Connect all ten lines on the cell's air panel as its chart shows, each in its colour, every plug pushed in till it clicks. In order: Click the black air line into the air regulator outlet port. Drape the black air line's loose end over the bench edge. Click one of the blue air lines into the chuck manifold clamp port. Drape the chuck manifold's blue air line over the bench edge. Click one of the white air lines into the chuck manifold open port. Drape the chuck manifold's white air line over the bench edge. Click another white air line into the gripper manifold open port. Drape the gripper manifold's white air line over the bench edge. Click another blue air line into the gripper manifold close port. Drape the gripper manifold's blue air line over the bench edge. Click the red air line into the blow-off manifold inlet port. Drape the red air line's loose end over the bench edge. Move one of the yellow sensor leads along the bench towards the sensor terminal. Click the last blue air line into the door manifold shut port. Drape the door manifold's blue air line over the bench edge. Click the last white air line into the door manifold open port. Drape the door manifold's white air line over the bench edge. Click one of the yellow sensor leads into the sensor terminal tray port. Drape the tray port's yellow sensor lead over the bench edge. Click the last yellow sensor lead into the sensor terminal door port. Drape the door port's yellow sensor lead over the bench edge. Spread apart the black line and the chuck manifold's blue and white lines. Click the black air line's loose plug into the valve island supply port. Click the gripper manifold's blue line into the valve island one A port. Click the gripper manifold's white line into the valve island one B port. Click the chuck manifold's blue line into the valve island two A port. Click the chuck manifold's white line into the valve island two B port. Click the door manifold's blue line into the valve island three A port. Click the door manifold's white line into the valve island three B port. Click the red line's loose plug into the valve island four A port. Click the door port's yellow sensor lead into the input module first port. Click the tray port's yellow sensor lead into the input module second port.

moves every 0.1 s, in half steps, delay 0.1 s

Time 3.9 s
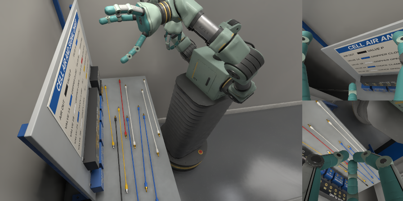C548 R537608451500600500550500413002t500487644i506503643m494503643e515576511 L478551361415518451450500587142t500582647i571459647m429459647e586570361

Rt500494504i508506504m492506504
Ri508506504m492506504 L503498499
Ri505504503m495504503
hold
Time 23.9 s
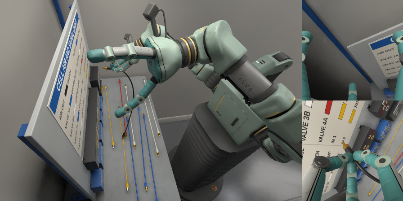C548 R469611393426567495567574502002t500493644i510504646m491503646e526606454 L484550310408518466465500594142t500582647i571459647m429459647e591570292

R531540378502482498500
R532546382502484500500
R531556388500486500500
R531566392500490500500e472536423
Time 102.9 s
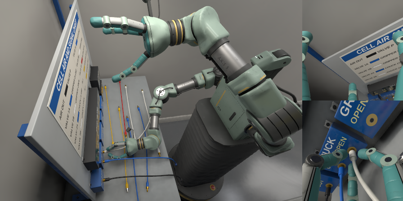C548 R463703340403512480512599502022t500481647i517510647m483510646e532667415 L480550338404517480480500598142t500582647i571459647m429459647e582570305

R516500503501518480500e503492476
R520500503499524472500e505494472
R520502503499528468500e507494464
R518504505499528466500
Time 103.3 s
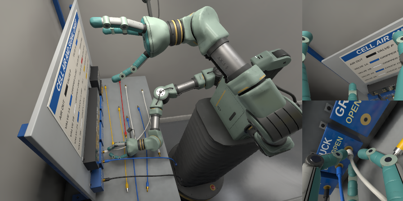C548 R465704341403524490524597500022t500481647i517510647m484510646e533667411 L480550338404517480480500598142t500582647i571459647m429459647e582570305

R516506507501528466500
R516506507501528466500
R514508506501528466500
R514508506499528466500
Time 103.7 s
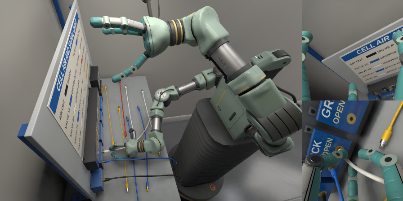C548 R467706342410543506543590495022t500481647i517510647m484510646e534666405 L480550338404517480480500598142t500582647i571459647m429459647e582570305

R512506506499524472500
R510502504499520478500
Rm500499501
R504498502500506494500
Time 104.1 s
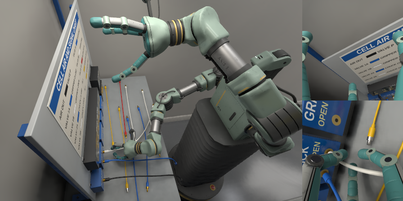C548 R469708343420557518556582487022t500481647i517510647m484510646e536665399 L480550338404517480480500598142t500582647i571459647m429459647e582570305

hold
Rt500505500i496497500m504497500
Ri495497500m506497500
Rt500505500i495497500m506497500
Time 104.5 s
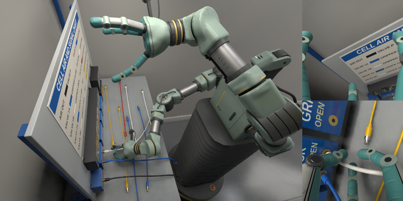C548 R469708343421559519557581487018t500484647i515509647m485508647e536665399 L480550338404517480480500598142t500582647i571459647m429459647e582570305

Rt500505500i494497499m506497499
Rt500505500i494497499m506496499
Rt500506500i495497500m505497500
Rt500506500i496498500m505497500
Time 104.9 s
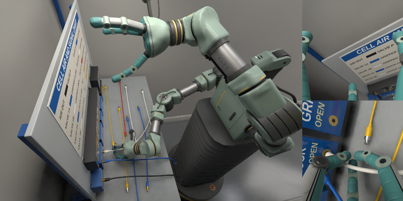C548 R469708343421558519557581487003t500490647i509505647m493504647e536665399 L480550338404517480480500598142t500582647i571459647m429459647e582570305

Rt500506500i495497500m505497500
R504496502t500507499i494497499m506496499
R510490504500498498500t500508498i493496499m506496498
R518478507498496496500t500511494i489494493m513492492
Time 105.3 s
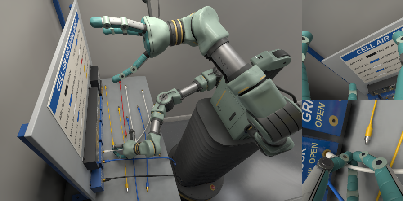C548 R469708343421558519557581487000t500492649i507504649m494504649e536665399 L480550338404517480480500598142t500582647i571459647m429459647e582570305

R532458513498494494500t500526483i470483476m531482474
R545438518496492492500t500538470i459476454m543475452
R561420524496488490500t500540466i456475447m545473444
R571404527494486486500i457475447e476472557
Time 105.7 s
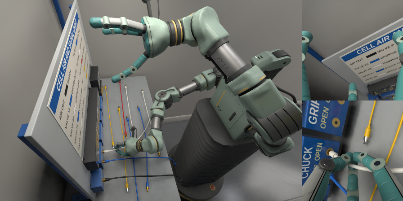C548 R475701345423562515561578488000t500495648i505504648m495504649e533664406 L479550338404518480480500598142t500582647i571459647m429459647e582570305

R579394529494484486500e476462553
R581390531495484484500e476448547
R583392529497484484500e476430543
R581394529497484484500e474390545
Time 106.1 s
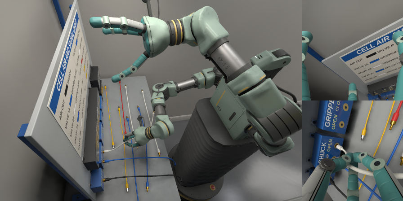C548 R488685349428569505568572492000t500496647i505504648m496504649e529655416 L480550338404517480480500598142t500582647i571459647m429459647e582569305

R583400527497486484500
R587414529497492484500
R597440525499500482500
R603466524503508482500
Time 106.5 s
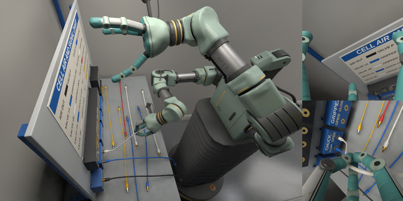C548 R502669354434575498575566496000t500496647i505504648m496504649e526633422 L479550338404518480480500598142t500582647i571459647m429459647e582570305

R613496520505518480500
R617518518507524480500e519416461
R617538518507528478500e520442453
R609550518505528478500e516472453
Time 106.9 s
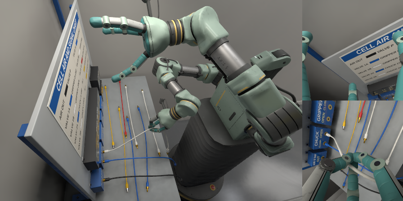C548 R521669357443582506581558489000t500496647i505504648m496504649e529617417 L480550338404517480480500598142t500582647i571459647m429459647e582569305

R596564515503526474500
R582574513499522470500
R566588512495516464500
R554596510491514462500e479606517
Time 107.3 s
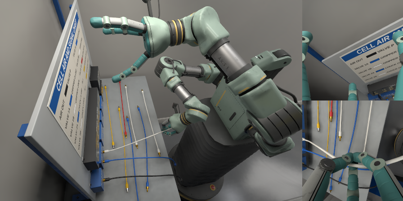C548 R537681360457589515586545477000t500496647i505504648m496504649e530620412 L480550338404517480480500598142t500582647i571459647m429459647e582570305

R546602510489512460500e479630531
R546602510489510462500e487636534
R540594509491510466500e493624538
R536580507491508470500e501610534
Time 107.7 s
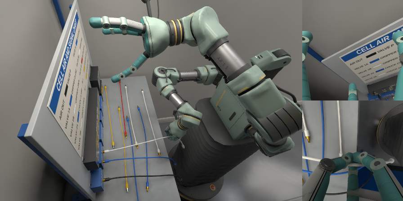C548 R546699361480597512592523469000t500496647i505504648m495504649e527641417 L479550338404518480480500598142t500582647i571459647m429459647e582569305

R524558505493506478500e503586532
R518538503495504484500
R510520502
hold
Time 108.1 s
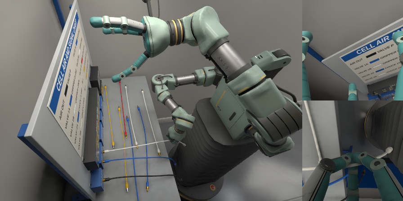C548 R550710362494599509593509465000t500496647i505504648m496504649e527652421 L480550338404517480480500598142t500582647i571459647m429459647e582570305

hold
hold
hold
Rm544474445
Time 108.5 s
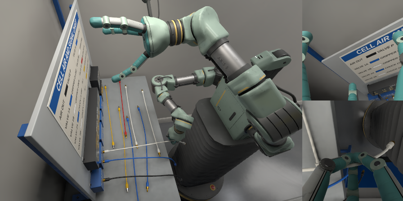C548 R550710362494599508593508464000t500496647i505504648m495504649e527653421 L479550338404517480480500598142t500582647i571459647m429459647e582570305

R502500500498498500500t500532473i462477457m540476455
R502506500496498500500t500508490i484490483m517489481
R502514498492500500500t500480499i515508498m485507497
R502520496490500500500t500476500i524514500m475514499
